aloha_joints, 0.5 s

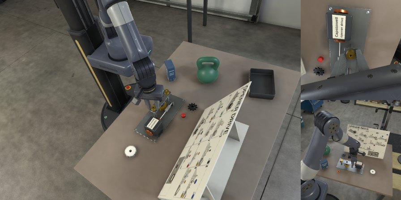R joints 38 39 97 0 44 -143, 394 -257 820, 0 -1 -100, -96 -28 0, 28. Torso joints 451. Base. Camera 754 -677 1541, -42 48 -77, 86 48 -17
[0.655, 0.688, 1.685, -0.005, 0.763, -2.502, 0.25, 0.451, 0.000, 0.000, 0.000]

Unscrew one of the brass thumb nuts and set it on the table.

[0.655, 0.688, 1.685, -0.005, 0.764, -1.383, 0.25, 0.451, 0.000, 0.000, 0.000]
